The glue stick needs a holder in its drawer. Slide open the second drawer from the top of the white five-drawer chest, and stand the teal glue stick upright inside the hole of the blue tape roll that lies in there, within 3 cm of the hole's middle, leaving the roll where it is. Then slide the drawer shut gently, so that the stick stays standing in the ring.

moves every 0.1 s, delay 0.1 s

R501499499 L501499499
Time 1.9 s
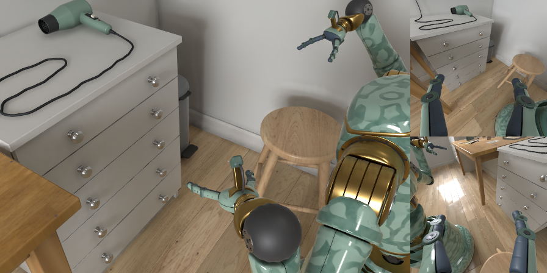C540 R574611469428542444442508581083t500451596i500549597e642641476 L508609355471540587595504530083t500550596i500451597e535651305

R500503500 L500503500
R500510500e497512501 L500510500e504508497
R500518500e494521502 L500518500e504515495
R500521500e494525502 L500521500e503519496
R501519499500500500500e495523502 L501519500500500500500e502518497
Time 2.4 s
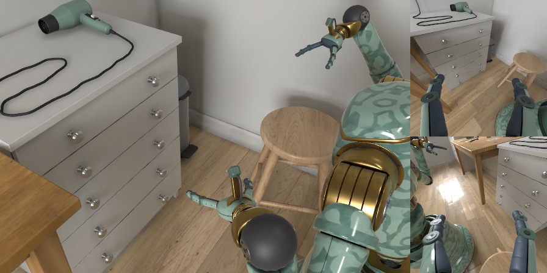C540 R573618469428542444442509581083t500450596i500549597e641647476 L508615355471540587595504530083t500550596i500451597e537655304

R502514499e496518502 L502514499e500514497
R502505499e498509502 Le501506498
L502500499
hold
hold
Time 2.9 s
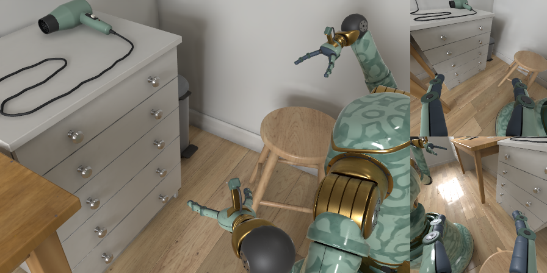C540 R574622469428542444442508581083t500450596i500549597e639654477 L508620355471540587595504530083t500550596i500451597e538661303

L500500499
hold
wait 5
L492506508500498500500t500497500i500505500
L482513517500495499500t500488500i500512500
L474519524500492499500t500488500i500512500
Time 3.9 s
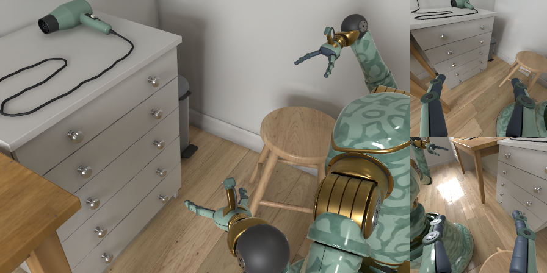C540 R574622469428542444442509581083t500450596i500549597e639654477 L504623359469541586594503533078t500545597i500456597e538661303

L469523529500491499500t500490500i500511500
L466525532500490498500t500493500i500511500
L466525532500490498500t500494500i500510500
L466525531500490498500t500495500i500504500
L465525532500490498500t500495500i500504500
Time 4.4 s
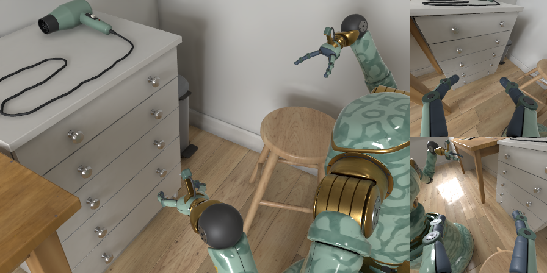C540 R574622469428542444442509581083t500450596i500549597e639654477 L487635374457542580588500548051t500533597i500471597e536659303

L465525532500490498500t500500501i500505499
L466526532500491498500t500491499i500522495e469481510
L466527531500491498500t500498500i500501500e469497522
L465527530500491499500t500498499i500495501e472517535
L466526532500491499500
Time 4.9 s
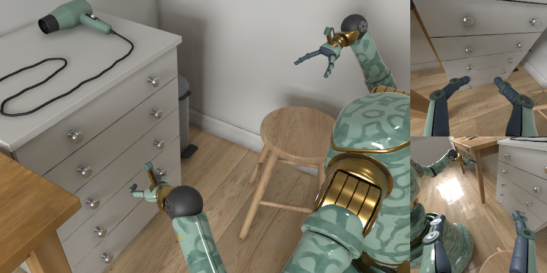C540 R574622469428542444442509581083t500450596i500549597e639654477 L466651394443544570576496564037t500527597i500479597e518654312

R501499499 L466525533499492498500i500495500
L466525533499492498500
L466526533500492498500
L466525532500492498500
L467524531500493499500
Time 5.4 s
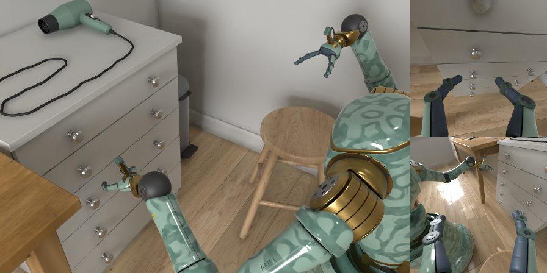C540 R574622469428542444442509581083t500450596i500549597e639655477 L446665412435547560565494576042t500527596i500474597e511666339

L468522529500494499500
L469520527500495499500
L471516523e490487538
L474514520500498500500e490482535
L478511515
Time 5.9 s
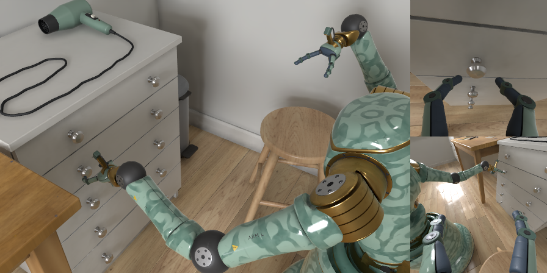C540 R574622469428542444442509581083t500450596i500549597e639655477 L431675426431548555560494580042t500527596i500474597e507664358

L483508511
L491503505
L498500500
hold
hold
hold
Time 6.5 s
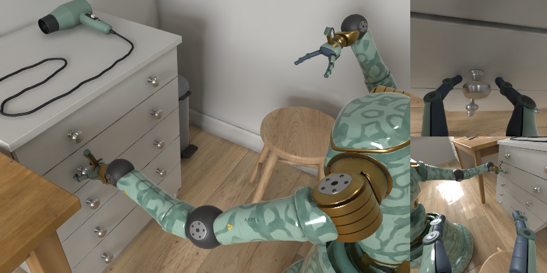C540 R574622469428542444442509581083t500450596i500549597e639655477 L425678431431548554559494581042t500527596i500474597e505657368

hold
L502499498
L502498498
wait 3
Rt500508500i500488500 Lt500495500i500505500
Rt500512500 L501499499500500499500
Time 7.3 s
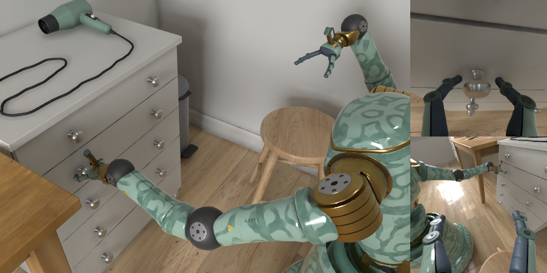C540 R574622469428542444442509581083t500452597i500546597e639655477 L425678430431548554559494581041t500526596i500474597e505657368

Rt500511500i500489500 Lt500495500i500505500
Rt500509499i500490499 Lt500495500i500505500
Rt500507500i500496500 L501499499500500501500t500495500i500505500
Rt500506500i500496500 Lt500495500i500505500
Rt500500501i500497500 Lt500495500i500505500
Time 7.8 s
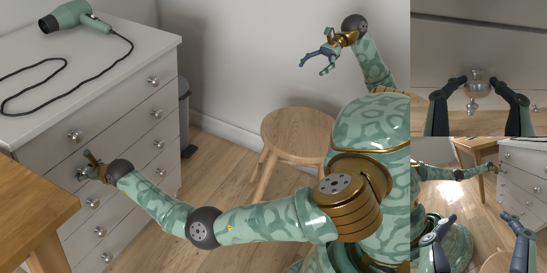C540 R574622469428542444442509581055t500467597i500533597e639655477 L425678430431548554559494581027t500519596i500481597e505657368

Rt500502501i500486499 Lt500499500i500505500
Rt500501500i500497500 Lt500499500i500501500
Rt500503499 Lt500493498i500509497
Lt500489496i500513495
R500500499
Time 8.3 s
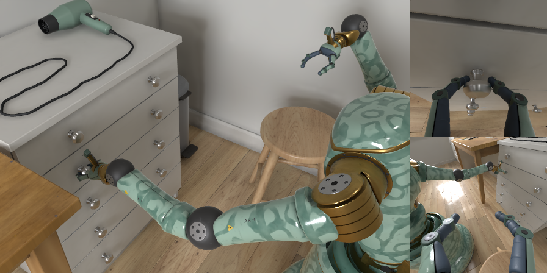C540 R574622469428542444442509581047t500470597i500528597e639655477 L425678431431548554559494581020t500516596i500485596e505657368

R494502498501504499500 L501499499t500489496i500513495
R486505497501508498500 L503499498t500488496i500515495
R478509496502511497500 L511499492502500498500t500486495i500517493
R472511495502514496500 L521499485504500496500t500485494i500520491
R469513494502516495500 L531499478504500495500t500484493i500524488
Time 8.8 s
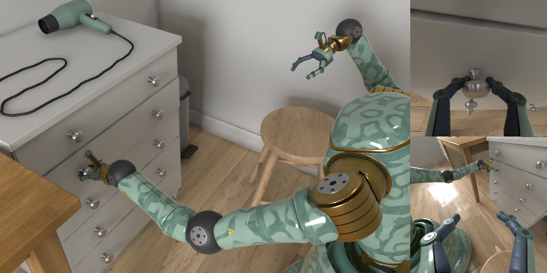C540 R566626468423546455453509588047t500470596i500529597e640654477 L427678429432548555559491580018t500514596i500486596e505659366

R467514495503517495500 L537499474505500494500t500482491i500525486
R465514495503518495500 L540499473506500493500i500523488
R464514495503518495500 L541500472507500493500i500521489e518516458
R466512497502517496500 L540500473507501494500
R469511499502516497500e484403506 L538500475506501494500
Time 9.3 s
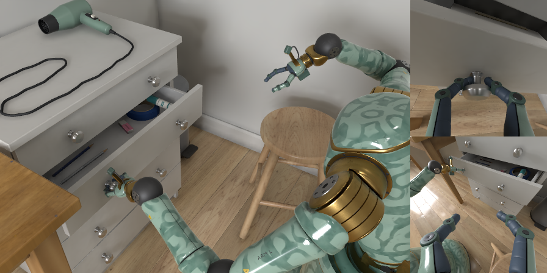C540 R546634467418555483485508599047t500470596i500529597e640636483 L447678416437549561557476578012t500512595i500490595e513670346

R469512499502516496500e465408500 L538500475506501493500
R464512496502516496500 L541501473507501493500
R460512496501517496500 L543501472507501493500
R458512497501518497500e432485504 L544500471507501492500
R457511498501519497500e435513508 L544500472507501492500
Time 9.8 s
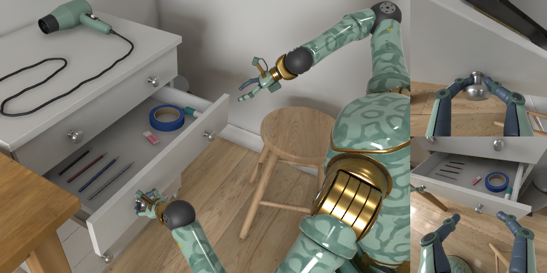C540 R527642467422562511517504598047t500470596i500529597e619595485 L468678402444549567554460574011t500512595i500490594e525674326

R458511500501519497500e439535509 L543500472507501493500i500518491
R461512501501518497500e444541504 L542500473507501493500
R464511500501516497500e450538497 L540500474507502493500
R470509499500513497500e458529492 L536500478506502494500
R478507500500510498500e468520490 L530500482505501495500
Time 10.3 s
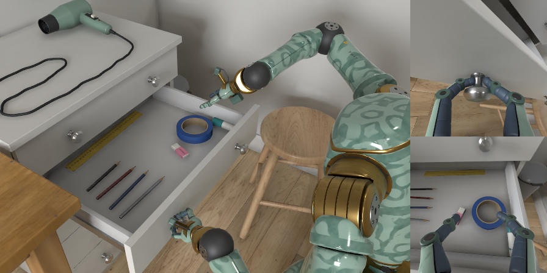C540 R505648467434566535548501588047t500470596i500529597e587610488 L489678388451548573548445568008t500511595i500492593e544669307

R487504500501506499500e481512493 L520500489
R495501500
L503500499
hold
hold
hold
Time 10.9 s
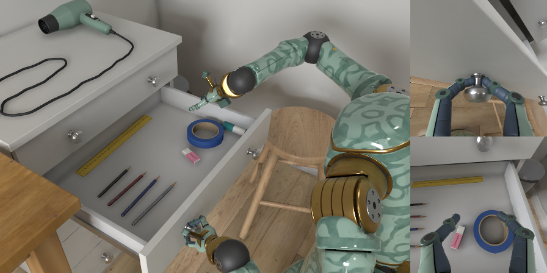C540 R500650468438567541554499584047t500470596i500529597e579616485 L495678384453547575547441566007t500510594i500491593e553665301

hold
R502498500
R502497500 Li500517493
R501498500
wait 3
R501499500500501500500 L502500500501501500500
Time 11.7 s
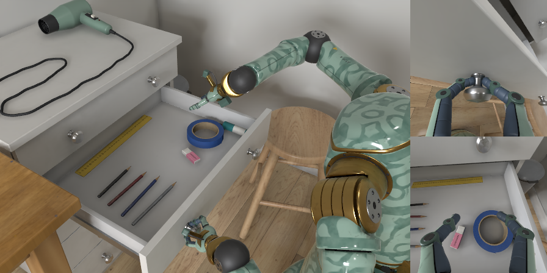C540 R500649468438567541554499584047t500470596i500529597e579615485 L495678384453547575547441566007t500510594i500492594e553665301

R502498502501501500500
R503496506502501500500
R505494510504501500500
R508492513505502499500e506489501
R510490516506503498500e508485501
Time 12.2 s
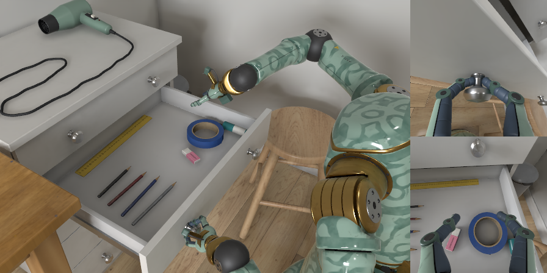C540 R501648471439565545556495583047t500470596i500529597e580614486 L495678384453547575546441566007t500510594i500491594e553665301

R512488520508504498500e509486502
R515486524509505498500e513483501
R518484528509506498500e515483501
R521482530510507498500e517481500
R525480533510509498500e520482500
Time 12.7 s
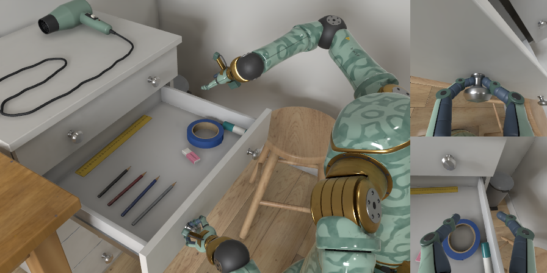C540 R509640484447560560563481575047t500470596i500529597e587605486 L495677384453547575546441566007t500510594i500491594e553665301

R529478534510510497500e524482500
R533477535509510497500e526481498
R538476536509512497500e529482497
R543477535508513497500e530485496
R546479533506513498500e533488496
